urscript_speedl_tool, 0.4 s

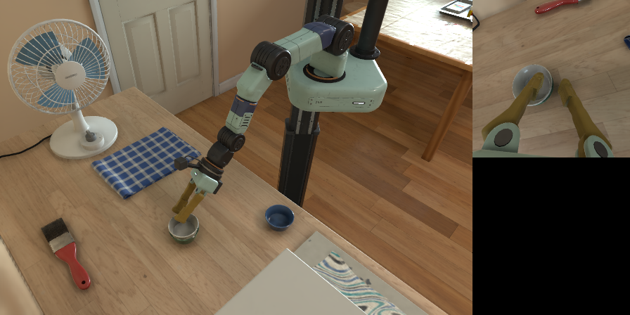R -133 700 547, -56 68 -48, -30 37 88, 28. Camera 747, 1 68 73, 100 -1 0

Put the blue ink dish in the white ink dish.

speedl(in_tool([0.000, -0.015, -0.136, 0.00, -0.04, -0.09]), a=5)
rq_move(184)
